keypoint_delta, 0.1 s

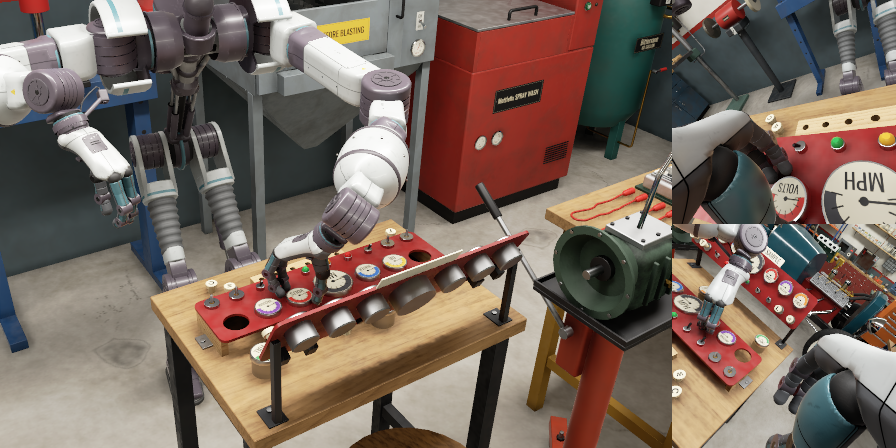R -410 735 1256, 0 100 0, 74 0 -67, 35, tips 21 30 153, 33 86 155, 9 86 154. L -52 918 1260, 0 100 0, 92 0 -39, 56, tips 21 -19 154, 34 -95 155, 9 -95 155. Base. Camera 1806, 1 51 86, 100 -3 0

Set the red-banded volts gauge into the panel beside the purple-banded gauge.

R500500500496500503503500497t500500500i500500500m500501500 L500500500511501495488501505t501504500i500492500m500493500
